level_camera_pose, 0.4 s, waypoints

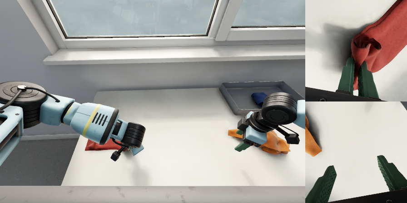R 357 477 216, 0 100 0, -49 0 -87, 70. L -106 578 244, -20 94 26, -56 -33 76, 8. Base. Head 0 48. Camera 1379, 0 74 67, 100 0 0
R589619304500600500451500413070 L474645311480594526444467576008 B500500500 E500500

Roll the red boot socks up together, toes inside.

L471641312492599509432488572005
